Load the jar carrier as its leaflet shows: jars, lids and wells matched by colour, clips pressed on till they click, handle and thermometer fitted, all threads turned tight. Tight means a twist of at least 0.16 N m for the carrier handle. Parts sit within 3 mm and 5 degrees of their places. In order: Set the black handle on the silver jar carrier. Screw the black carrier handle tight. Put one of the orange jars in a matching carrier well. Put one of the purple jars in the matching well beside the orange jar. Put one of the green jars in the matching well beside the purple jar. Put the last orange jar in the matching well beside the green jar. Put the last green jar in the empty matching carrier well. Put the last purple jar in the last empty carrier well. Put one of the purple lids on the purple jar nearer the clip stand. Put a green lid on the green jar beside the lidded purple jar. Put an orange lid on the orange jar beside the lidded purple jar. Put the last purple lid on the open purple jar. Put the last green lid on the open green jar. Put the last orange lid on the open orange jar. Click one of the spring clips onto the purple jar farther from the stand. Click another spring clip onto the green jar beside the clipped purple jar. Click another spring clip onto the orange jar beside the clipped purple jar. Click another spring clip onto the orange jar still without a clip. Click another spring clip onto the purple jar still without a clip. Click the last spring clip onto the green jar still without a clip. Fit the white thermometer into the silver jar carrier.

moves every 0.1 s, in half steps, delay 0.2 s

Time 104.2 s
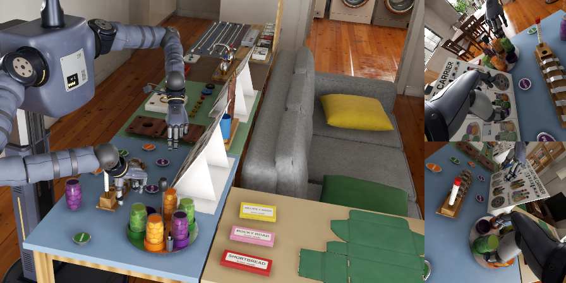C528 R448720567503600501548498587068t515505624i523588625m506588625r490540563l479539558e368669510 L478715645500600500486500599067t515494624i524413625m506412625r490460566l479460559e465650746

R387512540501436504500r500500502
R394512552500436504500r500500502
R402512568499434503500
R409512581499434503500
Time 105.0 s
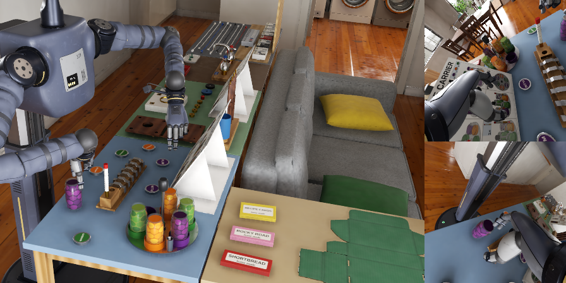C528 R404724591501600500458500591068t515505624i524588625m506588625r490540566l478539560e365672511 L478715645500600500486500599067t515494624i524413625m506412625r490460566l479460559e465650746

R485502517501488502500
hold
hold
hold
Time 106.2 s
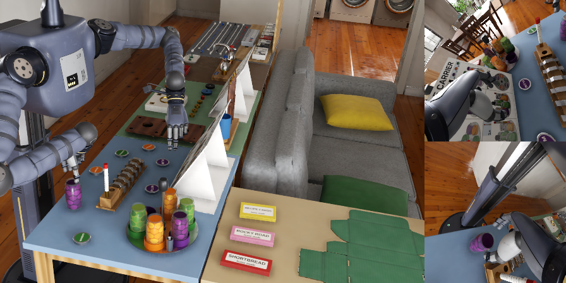C528 R398725598500600500443500582068t515505624i524588625m506588625r490540566l478539560e372679515 L478715645500600500486500599067t515494624i524413625m506412625r490460566l479460559e465650746

R500536500t500504500i500495500m500495500
R500530500t500504500i500495500m500495500
R500524500t500504500i500495500m500495500
R498514501t500504500i500495500m500495500
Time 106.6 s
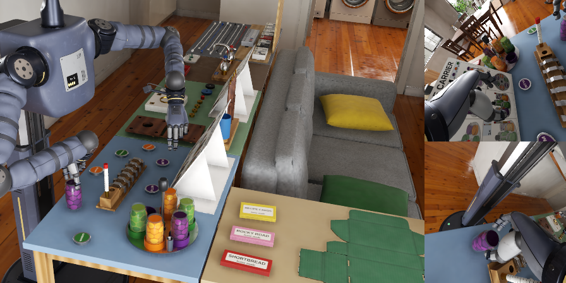C528 R399733598500600500444500583056t515510624i523582625m506582625r490540566l478539560e370681517 L478715645500600500486500599067t515494624i524413625m506412625r490460566l479460559e465650746

Rt500504500i500495500m500495500
Rt500499500i501500500m501500500
Rt500506499i500498499m500498499r500500499l501500499
Rt501513498i499495499m500496498r500500497l501500497
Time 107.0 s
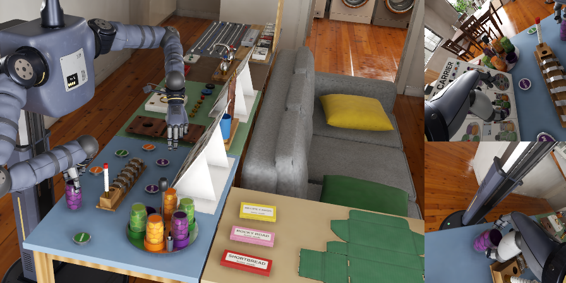C528 R399736599500600500443500582048t515514625i524577625m506576625r490540566l478539560e370682517 L478715645500600500486500599067t515494624i524413625m506412625r490460566l479460559e465649746

Rt501517497i499493499m500493498
R500498500t501515498r500500497l501500497 L499502498500502500500
R502484499t501515498i499491499m500491499r500500497l501500497 L493516492500508500500
R502462499 L482536481500516500500
R507430497500498500500t501515498i499491499m500491498r500500497l500500498 L469566465498530501500
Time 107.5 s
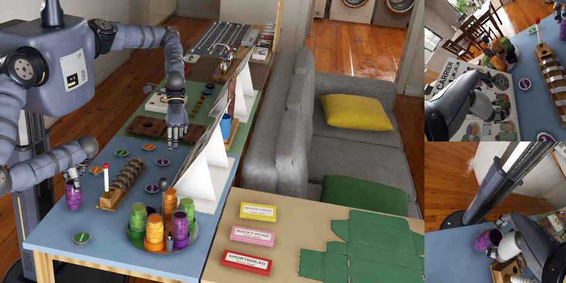C528 R399735598500600500444500583044t515517624i524576625m506577625r490540562l479539556e370682517 L477715644500600500488500599067t515494624i524413625m506412625r490460566l479460559e466650745

R515404490500494500500i499492499r500501497l500500498 L458592452498542501500
R538406476500488500500 L451606446498548501500e537552425
R560426461500482500500r500501498l500501498 L454602447497546499500
R583466448500476500500 L467576459497536499500
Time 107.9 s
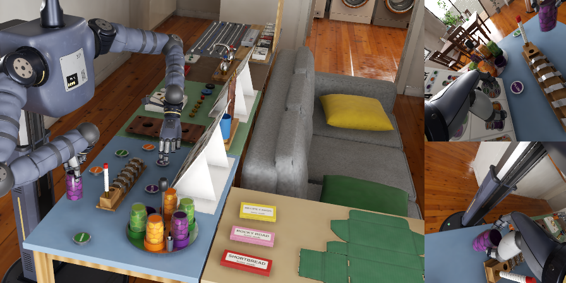C528 R400722597500600500442500581044t515517624i524575625m506575625r490540559l479539554e373678515 L471728637500600499508501600067t515494624i524413625m506412625r490460566l479460559e470657737

R600502443498470501500 L477548475498522501500
R610520452498466501500r499501499l500501499 L487522488498510501500
R616526467500466500500e589500534
R619528485500466500500e604484541
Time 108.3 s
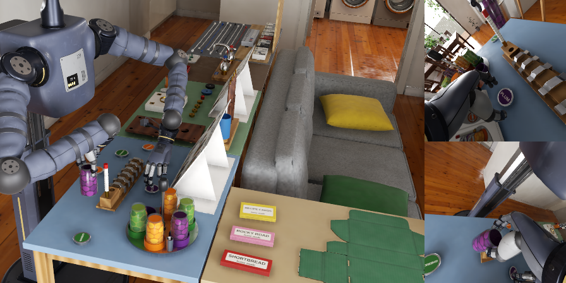C528 R420714585500600500426500568043t515517624i524575625m506575625r490541557l479540552e390675517 L463746628499600498536502593067t515494624i524413625m506412625r490460566l479460559e475667723

R620528500498466501500t502516497r500502499l500501499e615466547
R617528512497468499500e612458555
R605524517499472498500e598464563
R576516513499480498500e568478553
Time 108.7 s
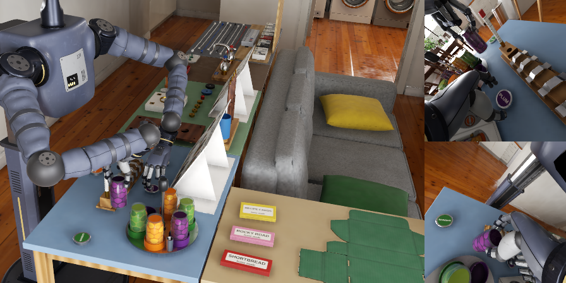C528 R446720583499600500412499547043t515517624i524575625m506575625r490543556l478542551e413669527 L463746628499600498536502593067t515494624i524413625m506412625r490460566l479460559e475667723

R547510510499486496500e541482533
R520506503e521488515
R506500500
hold
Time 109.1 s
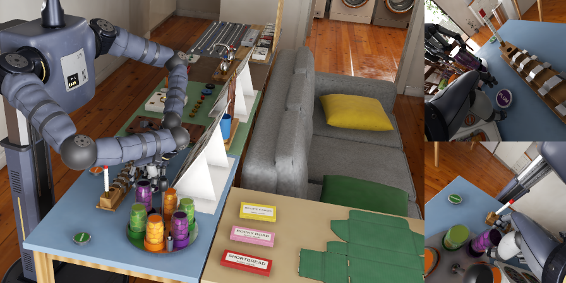C528 R460724585499600500406499535043t516517624i524575625m506575625r490543556l478542550e423666535 L463746628499600498536503593067t515494624i524413625m506412625r490460566l479460559e475667723

hold
R504512499501500502500 L500518500t500496500i500504500m500504500
R506524498504500505500 L498534501t500495500i500505500m500505500
R504532499 L498538501i500505500m500505500
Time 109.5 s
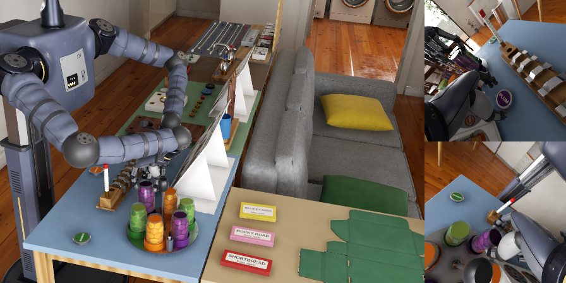C528 R461724585500600500406500534043t516517624i524575625m506575625r490543556l478542550e424665535 L463746628499600498536502593067t515494624i524413625m506412625r490460566l479460559e475667723

R500532500 L500532500t500496500i500505500m500505500
R498526501 L497520499t500496500i500505500m500505500
R498516501 Lt500496500i500505500m500505500
R500508500 Li500505500m500505500
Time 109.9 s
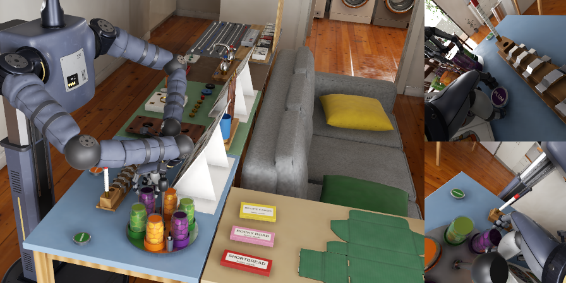C528 R462731585498600502406497534043t516517624i524575625m506575625r490543556l478542550e424668538 L463754628499600498536502593056t515489624i524418625m506418625r490460566l479460559e474670721

Rt500515498 Lt500495500i500505500m500505500
Li500505500m500505500
Lt500499500i499500500m500505500
R500500500t500512498i499494499m500494498 Lt501494500i499502500m500502500r500500499
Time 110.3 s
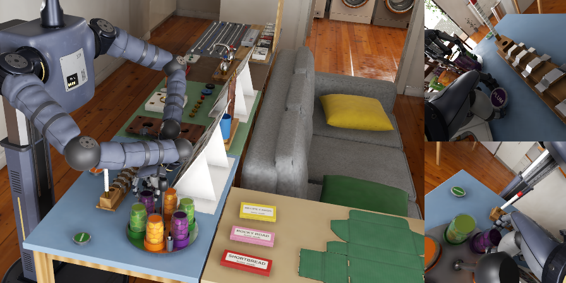C528 R462733585498600502406497534043t516517624i524575625m506575625r490543556l478542550e424669538 L462754628499600498536502593050t515489624i524424625m506424625r490460566l479460559e474671721

R500502500t500504500i500498500m500498500 Lt501487499i499505499m500503499r500500497l500500498
R500504500t500499500i500501500m500501500 Lt501481498i500508499m500505498
Rt500498500i500502500m500502500 Lm500506498r500500497l501500497
R500502500t500497500i500503500m500504500 Lt501481498i499509499m500508498r500500497
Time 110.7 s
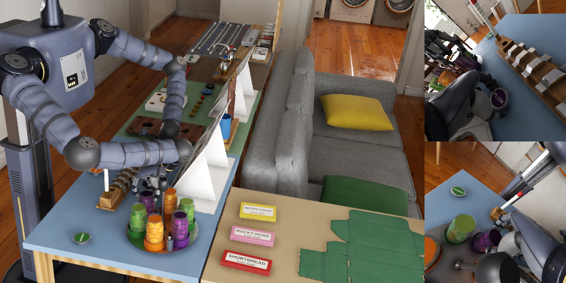C528 R462733585498600502406497534044t516516625i524575625m506576625r490543556l478542550e424669538 L462754628499600498536502593049t515489624i523425625m506426626r490460565l479460559e474671721

R500500500t500496500i500504500m500505500 Ll501499498
R500494500t500490500i500510500m500510500r500498504l500498504 L500500500r500500497l500500498
R500480500t500492500r500499503l500499503 L500488500l500500498
R499462498t500495500r500498507l501498506 L500468500r500499497l500500498
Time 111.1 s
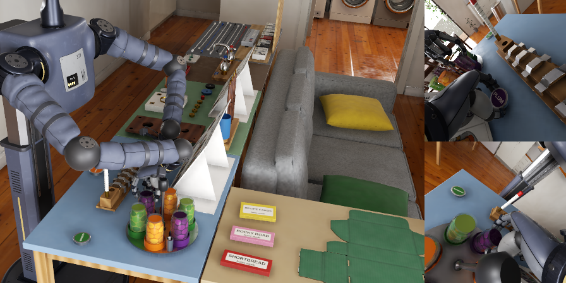C528 R462733585498600502406498534053t516512625i524580625m507580625r490543556l478542551e424669538 L462754628499600498536502593047t515488624i524426626m506427625r490460561l479460555e474671721

R493438498500502500500r500499504l501499502e498470479 L500434496
R482422498500508500500r500500504l500500502e492454464 L500408489500504500500i499509498r500499498l500499498
R458440493500522500500t500501500r500500502l500500502e470458445 L499396475500508500500
R431478488501534502500r500500502e439484434 L498400456500512500500
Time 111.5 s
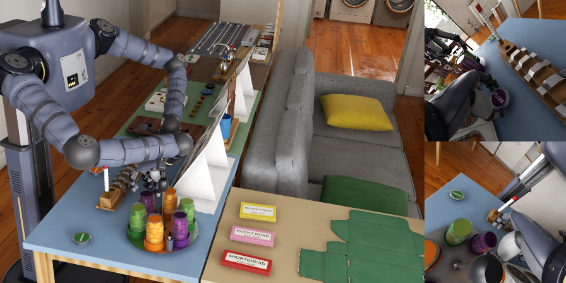C528 R461725585498600502406498535067t515506625i524587625m507587625r490541562l479539556e424666536 L463747628499600498536502593047t515488624i524426626m506427625r490460558l479460553e475667723

R409518482501544502500r500500502 L497424428500522500500r500499499l500499499
R398548476501552502500r500500502l500500502 L498452406500528500500
R400564464500556500500r500499501 L500468390501532502500e532496378
R406568451500556500500r500499501l501500501 L500476386501534502500r500499499
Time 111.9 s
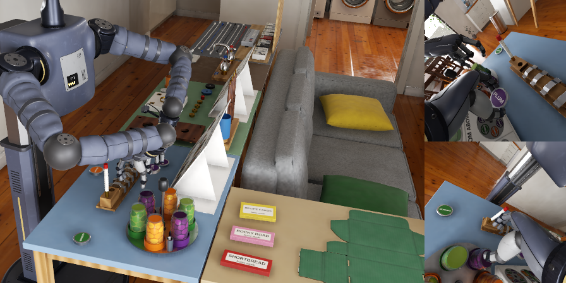C528 R448719583499600502417498555066t515506625i524587625m507588625r490541565l478539558e412662522 L462727618499600497545503589047t515488624i524426626m506427625r490459557l478459552e481660716

R417566436501556502500 L499482389500534500500
R428564425501554502500 L496492403499530498500
R437560422500550500500 L498506434499520498500
R445554425500546500500 L499520470500510500500
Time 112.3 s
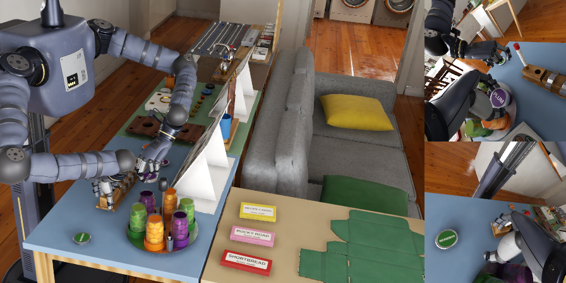C528 R428733572499600502447498585066t515506625i524587625m507588625r490540566l479539559e383664510 L462721594498600499566503575047t515488624i524426626m506427625r490458556l478458551e485661689

R461538444500534500500 L501516491
R478524466500520500500
R492510484
R498504494500502500500
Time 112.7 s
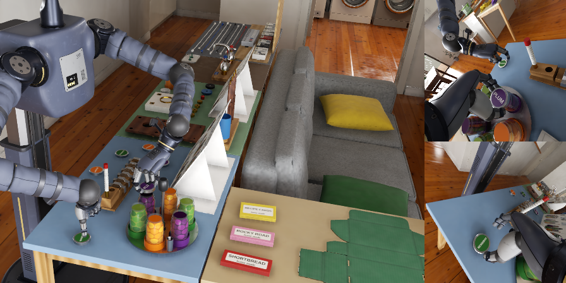C528 R416745557499600502478497598066t515506625i524587625m507588625r490540566l479539559e362660506 L462724585498600499573502568047t515488624i524426626m506427625r490458556l478458551e483663677

hold
hold
R501516502t500503500i500496500m500496500 L499510496502500499500
R501534504t500504500i500495500m500495500 L497520493
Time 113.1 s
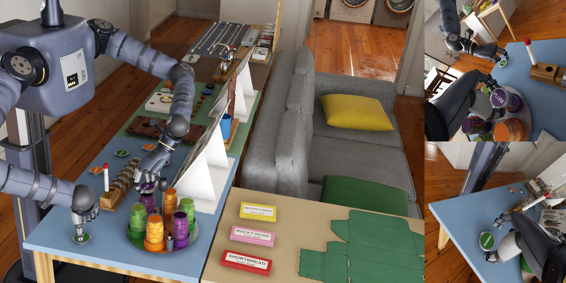C528 R415746555500600503482497598066t515506625i524587625m507588625r490540566l479539559e360659506 L462724585498600499573503568047t515488624i524426626m506427625r490458556l478458551e483663677

R501538502i500495500m500495500 L497524493503500501500
R500532500t499504500i500495500m500495500 L499520496
R498518501t499504500i500495500m500495500 L500512500e500498496
Ri500495500m500495500 Le502496499
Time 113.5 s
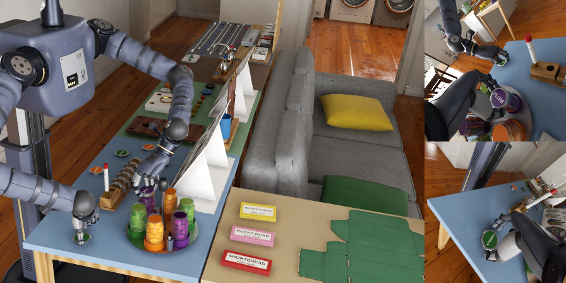C528 R415752555499600503482497598059t516509625i524583625m506583625r490540566l479539559e362662507 L461727584498600500573502568047t515488624i524426626m506427625r490458556l478458551e482665675

Rt500504500i500495500m500495500
R501504502500500500500i500495500m500495500
Rt500505500i500495500m500495500
Rt500501500i499500500m500499500
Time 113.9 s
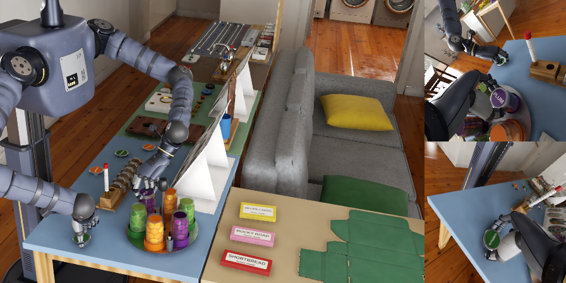C528 R415754555500600502482498598052t515510625i524577625m506577625r490540566l479539559e362663507 L461729584498600500573502568047t515488624i524426626m506427625r490458556l478458551e482665675

Rt500507499i499498499m500498499r500500499 Lt501486499i499507499m500506499
Rt500514498i499495499m500496498r500500497l500500497 L500502500t500495500i500502500m500502500
R500500500t500519498i500493499m500493498 Lt500501500i500499500m500499500
R498486501t500518498r500500497 L500502500t500502500i500498500m500498500
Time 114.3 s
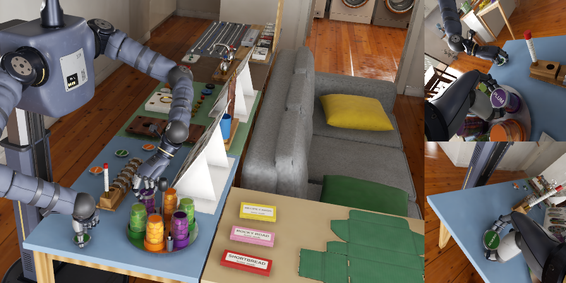C528 R415754555500600501482499598049t516510624i523574625m506574625r490540566l479539559e363663507 L461729584498600500573502568047t515488625i523426626m506427626r490458556l478458551e482665675

R501468502t501518498i499491499m500492498r500500497l501500498 Lt500503500i500497500m500497500
R505436502m500491498r500500497l501501498 L500498500t500504500i500496500m500496500
R512408502r500500497l501501498 L498492501t500507500i500489500m500488500r500500503l501502502
R526396505500496500500t501517498r500500497l500500498 L499478503t500503500r500501504l501503503
